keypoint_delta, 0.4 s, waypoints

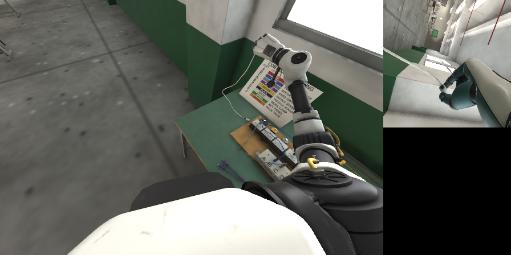R 319 308 656, 17 22 96, -94 -24 23, 2, tips 15 35 125, 16 60 126, 7 44 63, -10 43 56, -22 41 52. Base. Head -12 57. Camera 780, 0 85 53, 100 0 0

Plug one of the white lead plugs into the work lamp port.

R502498496496499501504501499t500508498i501492498m500501500r500499499l500500500 B428474501
